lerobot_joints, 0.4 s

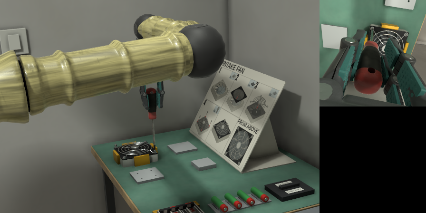R joints 93 15 88 87 -87 -89 6, 767 121 204, 0 1 -100, -91 42 1, 31. Torso joints 673. Base. Camera -109 -1119 631, 57 78 -28, 80 -60 -6
{"j1.pos": 92.6, "j2.pos": 15.3, "j3.pos": 88.2, "j4.pos": 86.9, "j5.pos": -87.2, "j6.pos": -88.8, "j7.pos": 6.1, "grip.pos": 28, "t1.pos": 672.8, "forward.pos": 0.0, "left.pos": 0.0, "turn_left.pos": 0.0}

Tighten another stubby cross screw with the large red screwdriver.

{"j1.pos": 94.4, "j2.pos": 15.3, "j3.pos": 85.7, "j4.pos": 86.9, "j5.pos": -85.7, "j6.pos": -86.6, "j7.pos": -40.7, "grip.pos": 0, "t1.pos": 672.9, "forward.pos": 0.0, "left.pos": 0.0, "turn_left.pos": 0.0}
